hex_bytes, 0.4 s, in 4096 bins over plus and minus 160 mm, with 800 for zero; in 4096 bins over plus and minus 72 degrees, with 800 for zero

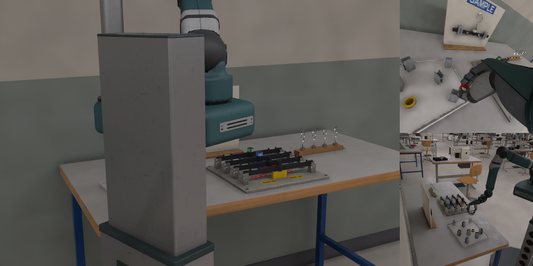R -57 488 1639, -32 94 13, 36 0 93, 19, tips 15 30 124, 21 62 125, 4 66 125. Base. Camera 593, 0 23 97, 100 1 0

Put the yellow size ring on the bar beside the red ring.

4EDB706DB7A57F48F6F6D80B8237F27FA7F17FB80080E800800800800
